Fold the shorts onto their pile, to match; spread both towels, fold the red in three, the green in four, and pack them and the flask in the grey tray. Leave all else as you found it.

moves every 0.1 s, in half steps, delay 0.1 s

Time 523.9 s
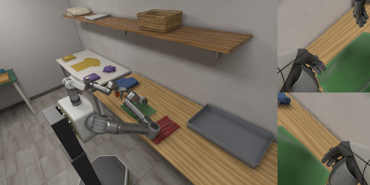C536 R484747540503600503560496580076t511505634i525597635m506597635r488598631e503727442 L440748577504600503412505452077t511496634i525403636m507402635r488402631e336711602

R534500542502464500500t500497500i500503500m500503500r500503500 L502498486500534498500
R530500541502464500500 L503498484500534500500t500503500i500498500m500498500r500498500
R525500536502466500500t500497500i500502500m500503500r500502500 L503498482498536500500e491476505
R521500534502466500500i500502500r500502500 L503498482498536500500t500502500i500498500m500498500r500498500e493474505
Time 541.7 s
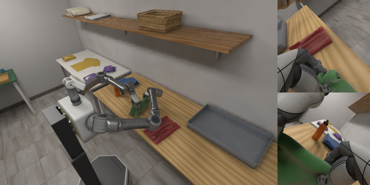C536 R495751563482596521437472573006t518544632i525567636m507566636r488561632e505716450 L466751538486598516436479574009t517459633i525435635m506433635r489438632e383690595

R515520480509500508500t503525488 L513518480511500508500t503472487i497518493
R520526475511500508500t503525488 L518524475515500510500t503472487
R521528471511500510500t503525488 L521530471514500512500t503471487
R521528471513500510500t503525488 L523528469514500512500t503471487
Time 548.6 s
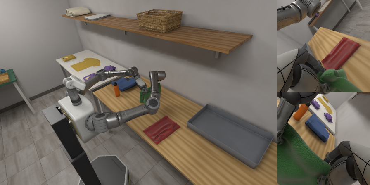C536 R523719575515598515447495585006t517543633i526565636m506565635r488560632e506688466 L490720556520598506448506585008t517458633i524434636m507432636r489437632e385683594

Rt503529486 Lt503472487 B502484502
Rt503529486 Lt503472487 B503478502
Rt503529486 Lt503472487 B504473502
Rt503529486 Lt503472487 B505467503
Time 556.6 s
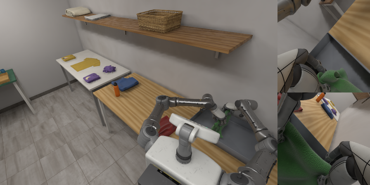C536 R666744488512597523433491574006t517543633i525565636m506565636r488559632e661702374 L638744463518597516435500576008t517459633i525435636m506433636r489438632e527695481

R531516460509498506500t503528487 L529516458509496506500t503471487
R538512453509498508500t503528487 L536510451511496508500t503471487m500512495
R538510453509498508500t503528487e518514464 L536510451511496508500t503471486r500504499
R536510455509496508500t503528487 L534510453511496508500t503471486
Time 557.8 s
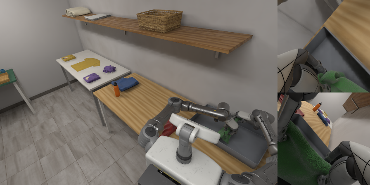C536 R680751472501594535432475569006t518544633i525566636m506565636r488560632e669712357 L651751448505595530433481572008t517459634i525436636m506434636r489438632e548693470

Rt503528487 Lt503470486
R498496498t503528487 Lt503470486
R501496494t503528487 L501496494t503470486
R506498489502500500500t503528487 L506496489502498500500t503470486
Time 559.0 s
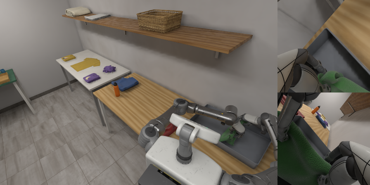C536 R687751464498592539433470567006t518544633i525566636m506565636r488560632e671713351 L658751440501594534432476570008t517459634i525436635m506434636r489438632e557692463

R503496492t503527487 L502498490t503470486
Rt503527487 L499496496t503470486
Rt503527487 Lt503470486
Rt503527487 Lt503470486
Rt503527487 Lt503470486
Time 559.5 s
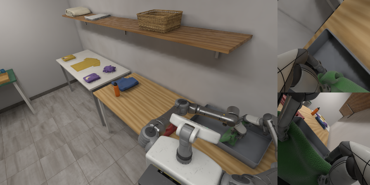C536 R688751463496592540432469567006t518544633i525566636m506565636r488560632e671714350 L659751439501594535433475569008t517459634i525436635m506434636r489438632e559692462

Rt503527487 Lt503470486
R498496498t503527487 L497498495t503470486
R501498496t503527487 L499500494t503470486
R504502490502500500500t503527487 L504504490502498500500t503470486
R508508487504500503500t503527487 L508508485504498503500t503470486
R513510482t503527487 L511512480506498503500t503470486e524498476
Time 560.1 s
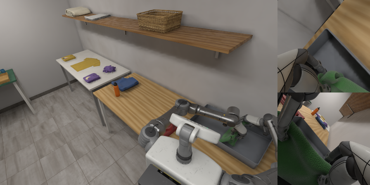C536 R688752462496592540432468567006t518544633i525566636m506565636r488560632e671714349 L659752438501594535432474569008t517459634i525436635m506434636r489438632e559692461

R513512480504498503500t503527487 L512514478506498503500t504470486
R513512480504498503500t503527487 L512514478505498505500t504469486
R513512482506498503500t503527487e498502502 L511514480t504469486
R513512482506500503500t503527487 L511514480504498503500t504469486
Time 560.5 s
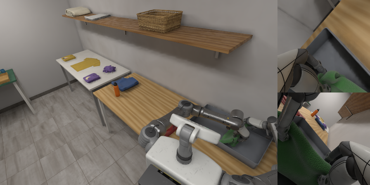C536 R691755459494591542433465565006t518544633i525566636m506566636r488560632e671716347 L662755434497592538432470567008t517460634i525436635m506434636r489438632e564692456

R511510484504500503500t503527487 L509512483504498503500t504469485
R506506489t503527487 L507506485t504469485
R501500494t503527487 L501502492502500500500t504469485
Rt503527487 Lt504469485
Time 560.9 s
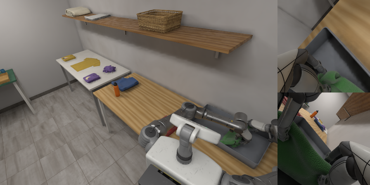C536 R694758456492589544433463564006t518544633i525566636m506566636r488560632e671717346 L665758431495591540433467566008t517460634i525436635m506434636r489438632e568693452

Rt503527487 Lt504469485
Rt503527487 Lt504469486
Rt503527487 L497498495t504469486
R499500496502500502500t503527487 L499502494504498501500t504469485
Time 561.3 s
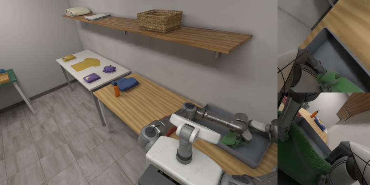C536 R694758456492590544433463564006t518544633i525566636m506566636r488560632e671717345 L665758431495591541433467566008t517460634i525436635m506434636r489438632e568693451

R501506492504498503500t503527487 L502508490506498503500t504469485
R506516489506498503500t503527487 L504516486509498506500t504469485
R508520489506498501500t503527487 L507524485511496506500t504469486
R508524487508498503500t503527487 L507526485511496506500t504469486
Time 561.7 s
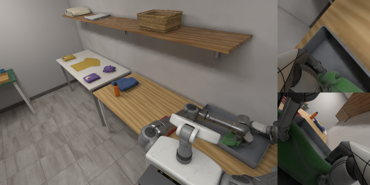C536 R695761454490588546433460563006t518544633i525566636m506566636r488560632e671719346 L666761430492589545433462564008t517460634i525436635m506434636r489438632e571693448

R506524489508498503500t503527487 L507526485511496508500t504469486
R506524489506500503500t503527487 L507528485513496508500t504469485
R506524489506498503500t503527487 L507528483513496508500t504469485e532500442
R506526487506498503500t503527487 L505528485513496508500t504468486e532494440
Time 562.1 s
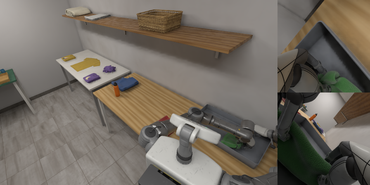C536 R697767452488586549433456560006t518544633i525566636m506566636r488560632e669722346 L668767428485585551434453559008t517460634i525436635m506435636r489438632e576695440

R504524490506498503500t503527487 L506524487511496508500t504468486e528500438
R501520492504500503500t503527487 L504522488509498508500t504468486
R501512494504500503500t503527487 L501516492507498505500t504468485m500511495
R499506496t503527487 Lt504468485i497519493r500504499
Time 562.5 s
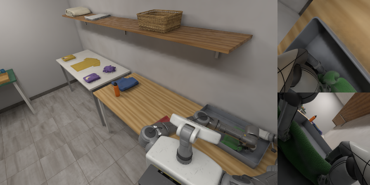C536 R699772450485584552434452558006t518544633i525566636m506566636r488560632e668723349 L670772426479580556436446554008t517460634i525436635m506435636r489438632e582695429

Rt503527487 L494502497t504468485
R494496501t503527487 Lt504468485
Rt503527487 Lt504468485
Rt503527487 L496500497t504468485
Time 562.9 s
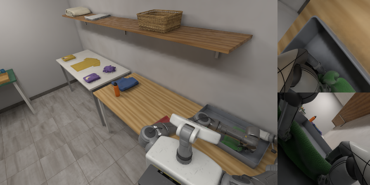C536 R698773450485584552434452558006t518544633i525566636m506566636r488560632e667723350 L670772426479579557436445553008t517460634i524437635m506435636r488439633e582696427

Rt503527487 Lt504468485
Rt503527487 Lt504468485
Rt503527487 Lt504468485
Rt503527487 Lt504468485
Rt502519492i498484495m500491496r501500500 Lt503476490i499514495m500508497r500501499
Rt500504499i499493498m500496498r500504500 Lt501491497i500505498m500503499r500497499
Rt499493501i499499499m500500499r500506500 Lt499502500i500498500m500500499r500495499
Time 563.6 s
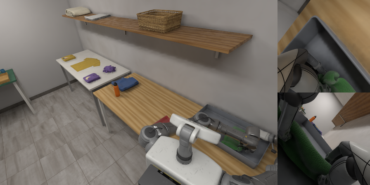C536 R699773450485584552434452558006t518544633i526566636m507566636r489560632e667723350 L670772426479579557436445553009t517461634i525437636m506434636r488438633e583696427

Rt498491501i499499499r500506499 Lt499503500i500498500m500500499r500496499
Rt499492501 Lt500502500i500499500r500498499
Rt499495501m500500499 Lt500500499r500499499
Rt499494500i500502499m500503499r500503500 Lt500502499i499496499m501499499r500496499
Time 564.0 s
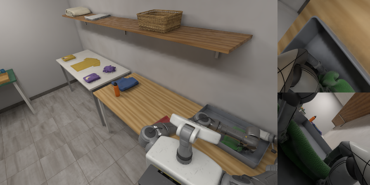C536 R699773450485584553434452558016t516534634i525566635m507566636r489567631e667723350 L670772425479579557436445553017t516466635i525434636m506433636r488433631e583696427

R496494499m500503500 Lr500497500
Ri500503500
Rt500499500i500503501m500502501r500502500 Lt500502499i500495500m500498499r500499501
Ri500503501m500503500r500503500 L494496499t500503500i500494501m500497500r500498500
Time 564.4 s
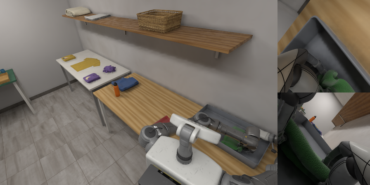C536 R699772451485584553434452558023t515529634i525569635m507569635r489569631e667723350 L670772426479579557436445553021t515469634i525431635m507430635r488430631e582696427

Ri500503500 Lt499504500i500493501m500496500r500497500
R496494497t500498500i500504500m500505500r500505500 L496494499t499506500i499492500m500495500r500496500
Lt500503500i499494500
Lt500501500r500498500
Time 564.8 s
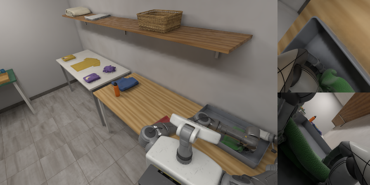C536 R699772450485584553434452558029t515528634i525573635m507573635r489574631e667723350 L670772425479579557435445553034t515474634i525424635m506424635r488426631e582695427

Rt500499500i500501500 Lt500498500i500497500m500499500r501500500
Lt501489498i500504499m500503499r500502500
Lt502480495i500511498m500506498
Lt502474492i499515497m500509498
Rt500499500i500501500m500501500r500501500 Lt501482494i499511498m500506499r500501500
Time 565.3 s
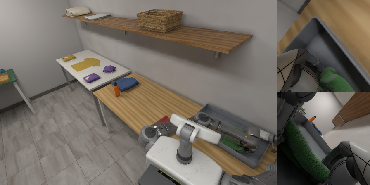C536 R699772450485584553434452558032t515527634i525574635m507575636r489576631e667723350 L670772425479579557435445553024t516465632i525426634m506425634r489427631e582695427

R494494497t499497500i500503500m500503500r500503500 Lt499494498i499504499m500501500r500499500
L496496499t497508502i500497501m500497501r500496500
Lt497517504i500493502m500494502r500495500
Lt497518503i501492501r500496500
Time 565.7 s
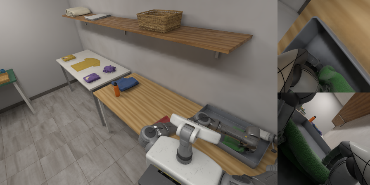C536 R699772450485584553434452558036t514525634i525577635m507577636r489578631e668723350 L670772425479579557435445553015t517460631i524429634m506427634r488426631e582695427

Lt497515502i500493501m501496501
Lt499505500m501497500
Li500499500m501499500
Rt500499500i500501500 Lt500499500m500499500r500498500
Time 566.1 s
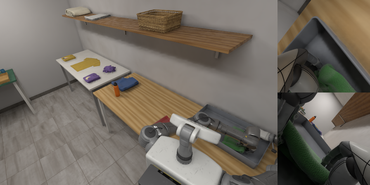C536 R699772450485584553434452558037t514524634i525577635m507578636r489578631e667723350 L670772425479579557435445553041t514478634i525421636m507421636r488422632e582695427

Rt500498500i500502500m500502500r500502500 L494496499t500501500i500499500m500499500
Lt500501500
Li500499500
R496494497 L496496499t500501500i500499500m500499500r500499500
R497486493t500499500i500501500m500501500r500501500 L499490494
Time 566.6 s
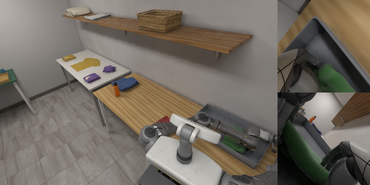C536 R699772450485584553434452558041t514522634i525579635m507580636r489580631e668723350 L670772425479579557435445553042t514478634i525420636m507420636r488420632e582695427

R498478489 L500482488
R499474484t500499500 L501474482
R501470480 L501472480
R502466478 L504468478
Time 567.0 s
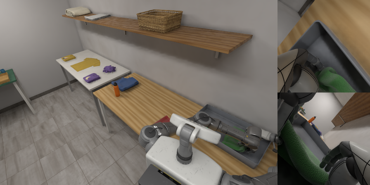C536 R699769449485584553434452558043t514522634i525580635m507581636r489581631e669723346 L671769423479579557435445553043t514479634i525419635m507419636r488419632e583694426

R502464478 L503470480502500500500
R501466480 L501476484
R501470482 L499486492
R500480490
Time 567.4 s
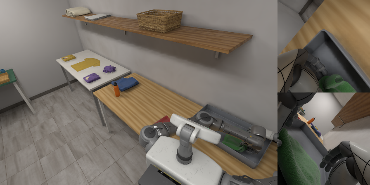C536 R700763445485584553434452558043t514521634i525580635m507581636r489581631e671722340 L672764420479579558436444552043t514479634i525419635m507419636r488419632e584691424

Re505488507
hold
hold
hold
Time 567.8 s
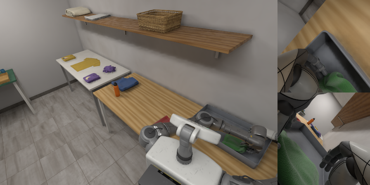C536 R701760443485584553434452558043t514521634i525580635m507581636r489581631e672720338 L672763419479579558436444552043t514479634i525419635m507419636r488419632e584691423

hold
R494496499 L492496501
hold
R494496499
L494498499
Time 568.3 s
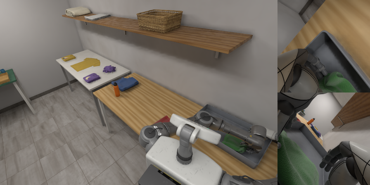C536 R700760443485584553434452558043t514521634i525580635m507581636r489581631e672721338 L672763420479579558436444552043t514479634i525419635m507419636r488419632e584691424

hold
hold
R491484503496500499500t500499500i500501500m500501500r500501500 L492482501494502497500t500501500i500499500m500499500r500499500
R487472506490502496500 L485466504487502494500r500498500e483470542
R480456509485502493500t500497500i500503500m500503500r500503500 L476448508479504491500t500503500i500498500m500498500r500497500e473456567
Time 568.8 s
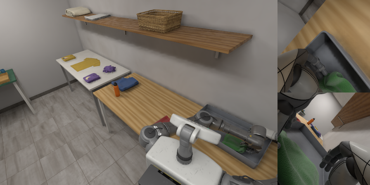C536 R700760443485584552434452558043t514521634i525580635m507581636r489581631e672720338 L672762419479580557436445553044t514479634i525419635m507419636r488419632e584690426

R474448510481504493500t500499500i500501500m500501500r500501500 L468438509476506488500t500502500i500499500m500499500r500499500e458464582
R469446513479504493500t499496500i500504500m500503500r500503500 L464436510472506485500t499504500i500497500m500497500r500497500e453480588
R467450515479504491500t500499500i500501500m500500499r500501500 L464442512472506487500t500501500i500499500m500499500r500499500
R463464514481504493500t499496500i500504500m500504500r500504500 L460456512473504490500t499504500i500496500m500496500r500496500
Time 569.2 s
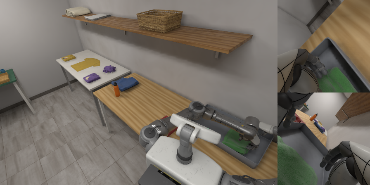C536 R696751445490591541433463565048t513519634i525583636m507583636r489583631e675714336 L667752421488589544434460563048t513482634i525417635m507417636r488417632e575682443

R463470514483504495500t500499500i500501500m500501500r500501500 L458466511475504490500t500501500i500499500m500499500r500499500
R459478514484502497500t499496500i500504500m500504500r500504500 L456478511479502493500t499504500i500496500m500496500r500496500
R457482513488500498500t499495500i500504500m500504500r500504500 L458482511482502497500t499504500i500496500m500496500r500496500
R470488507494500499500t499496500 L470488507i500496500
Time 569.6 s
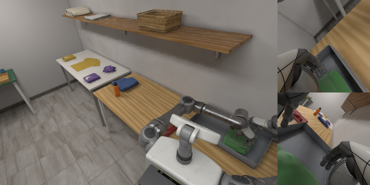C536 R689745448495596529434475571053t513516634i525586636m507586636r488586631e677708338 L659745422496596529433476571054t513484634i525414635m507414636r488414632e564682457

R488494502 L486494502496500499500
L496498497
hold
R496498499
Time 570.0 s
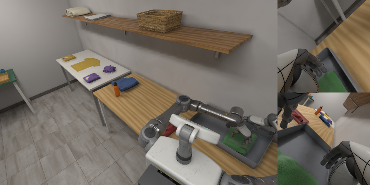C536 R686744449495596526434477571061t512512634i525589635m507589636r488590631e677708339 L656744423497597525433480572061t512488634i525411635m507410636r488410632e560683461

hold
L496498501
hold
hold
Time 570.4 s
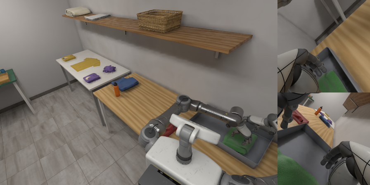C536 R686744449495596526434477571061t512512634i525589635m507589636r488590631e677708339 L656744423497597525433480572061t512488634i525411635m507410636r488410632e560683461

L498498500
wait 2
R477492506494500499500t500497500i500503500m500503500r500503500 L477492504494500499500t500503500i500497500m500497500r500497500
R457488513490500498500t500499500i500502500m500502500r500502500 L456488511488502498500t500501500i500499500m500499500r500498500
R441484517488502498500t499496500i500504500m500505500r500504500 L440486519485502495500t499504500i500496500m500496500r500495500
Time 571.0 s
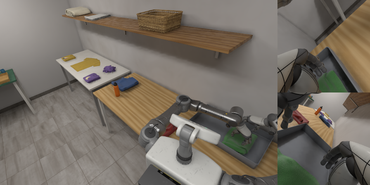C536 R685744449495597525434478572062t512512634i525590636m507590636r488590631e677707339 L655743423497597523433481572062t512488634i525410635m507410636r488410632e559683462

R437484516488502500500t500498500i500502500m500502500r500502500e496486522 L436488518485502495500t500502500i500498500m500499500r500498500e444508546
R437486516490500500500t499495500i500505500m500504500r500505500e496484524 L436488518484500497500t499505500i500495500m500495500r501496500
R437488516490500500500t500498500i500502500m500502500r500502500 L435490516484500499500t500502500i500498500m500498500r501499500
R433492515488500498500t499495500i500505500m500505500r500505500 L432492517484502497500t499504500i500496500m500495500r500496500
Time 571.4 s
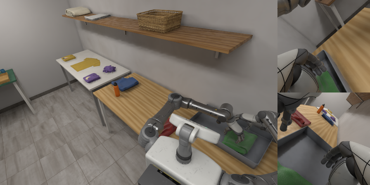C536 R673741453496598517434484574069t512508634i525594636m507594636r488594631e676704342 L643741427500599513434490574069t512492634i525406636m507407636r488406632e546684472

R428492517488502498500t500497500i500502500m500503500r500502500 L428494521486502498500t500502500i500498500m500498500r500498500
R422492518490502500500t499494500i500505500m500505500r500505500 L423496522486500498500t499505500i500495500m500495500r500495500
R422494518490500500500t500497500i500503500r500503500 L423494522484500497500t500503500i500498500m499498500r500498500
R435496514492500501500t499495500i500506500m500505500r500506500 L436496518486502498500t499505500i500495500m499495500r500495500
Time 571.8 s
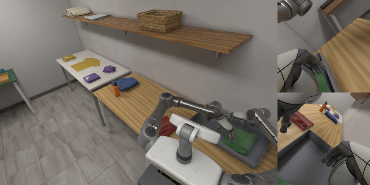C536 R659740456496600509435491575078t511504634i525598636m507598636r488599631e675703347 L629740430503600503434499575077t511495634i525402636m507402636r489402632e531688480

R450496510494500499500 L451498512490502500500t499504500i500496500m500496500r500495500
R473498504496500499500 L475500506
hold
hold
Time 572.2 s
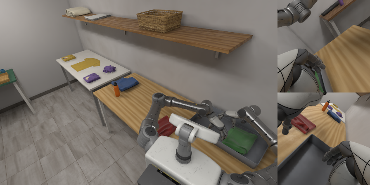C536 R649740458497600504435495576088t510499634i525604636m507603636r488604631e674702352 L619740433504600496435506576087t510501634i525397636m507397636r489396632e520690483

hold
hold
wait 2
L499500496
hold
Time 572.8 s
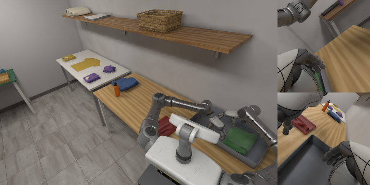C536 R649740458497600504435495576089t510499634i525604636m507603636r488604631e673702352 L619740433503600496435505576088t510501634i525397636m507397636r489396632e520690483

hold
hold
B499502500
B497508499
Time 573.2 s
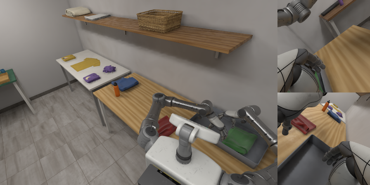C536 R649740458497600504435495576089t510499634i525604636m507603636r488604631e673702352 L619740433503600496435505576088t510501634i525397636m507397636r489396632e520690483

B495516499
B492526498
R491496503 B488535498
B485543497
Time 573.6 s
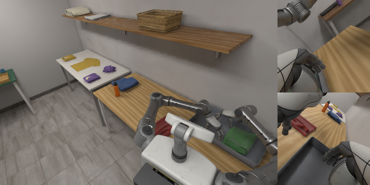C536 R642740460496600504435495576089t510499634i525604636m507603636r488604631e668702354 L613740435503600496435505576088t510501634i525397636m507397636r489396632e515690485

B483549497
B482555496
B480560496
B478565496
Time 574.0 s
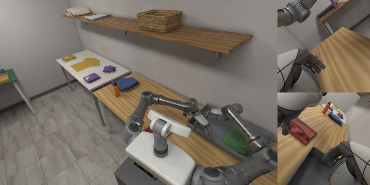C536 R622740467496600504436495577089t510499634i525604636m507603636r488604631e648702360 L592740442503600496436505577088t510501634i525397636m507397636r489396632e497690492

B477568496
B477570495
B477570495
B477569495
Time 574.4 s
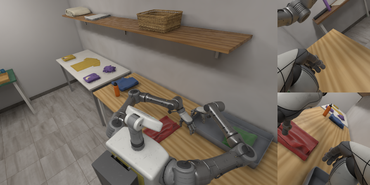C536 R596739476497600504437495577089t510499634i525604636m507603636r488604631e621702368 L566740451503600496437505577088t510501634i525397636m507397636r489396632e471690503

B477567496
B478564496
B480559496
B482554496
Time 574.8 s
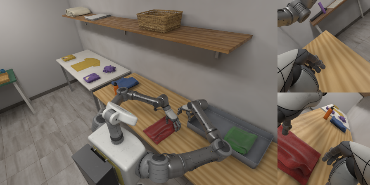C536 R571739485497600504438495578089t510499634i525604636m507603636r488604631e595702377 L540740460503600496438505578088t510501634i525397636m507397636r489396632e446690513

B484548497
B486541498
B489532498
B492523498
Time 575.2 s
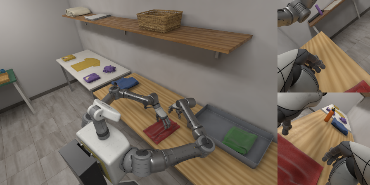C536 R553740491497600504439495579089t510499634i525604636m507603636r488604631e575702384 L522740467503600495439506579088t510501634i525397636m507397636r489396632e428690522

B495515499
hold
hold
hold
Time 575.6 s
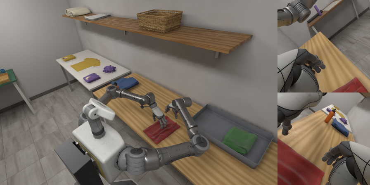C536 R548740493497600504439495579089t510499634i525604636m507603636r488604631e568702386 L518740469503600495439506579088t510501634i525397636m507397636r489396632e422690524

hold
hold
hold
hold
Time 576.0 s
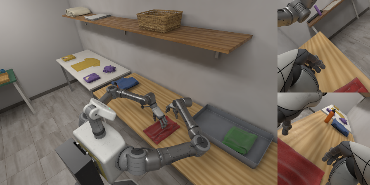C536 R549740493497600504439495579089t510499634i525604636m507603636r488604631e568702386 L518740469503600496439505579088t510501634i525397636m507397636r489396632e422690524

hold
R498500498t500498500i500501500m499502500r500501500 L498502500t500501500i500498500m500498500r500499500
R494512499 L494514501
R490530500 L489530502
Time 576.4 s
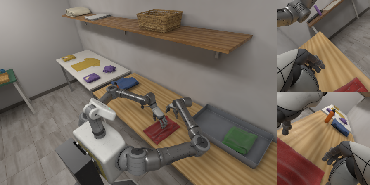C536 R549740493497600504439495579091t510497634i525604636m506604636r488605631e568702386 L518740469503600496439505579090t510502634i525396636m507396636r489395632e422690524

R483552503498502500500 L485550506502502500500
R481566505498504498500 L482564509502504500500
R479572505 L482572511502504500500
R477574504500504498500t500499500r500501500 L480572511502504500500t500501500r500499500
